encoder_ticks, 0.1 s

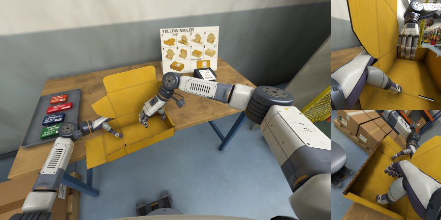R joints 76 18 -88 78 108 -65 -61, 512 37 59, 1 -2 -100, -38 92 -2, 72, tips 15 3 124, 21 90 126, 4 91 125, -12 91 122, -27 91 109. L joints 7 28 -1 89 103 -63 -38, 517 191 31, -1 -79 -61, -79 38 -48, 87, tips 30 4 123, 21 -98 125, 4 -98 125, -12 -99 122, -28 -97 106. Torso joints 671. Base. Head -2 49. Camera 126 -4 580, 66 -2 -75, -3 -100 0
2910,2257,1045,2931,3282,1310,1351,72,15,3,124,21,90,126,4,91,125,-12,91,122,-27,91,109,2126,2370,2036,3061,3215,1332,1617,87,30,4,123,21,-98,125,4,-98,125,-12,-99,122,-28,-97,106,671,0,0,2048,2027,2602

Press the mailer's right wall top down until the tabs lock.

2874,2250,1034,2896,3291,1335,1295,73,15,3,124,21,90,126,4,91,126,-12,91,122,-28,92,109,2122,2360,2039,3044,3219,1329,1581,96,13,16,119,21,-98,126,4,-98,125,-12,-99,122,-28,-99,105,672,0,0,2048,2027,2601
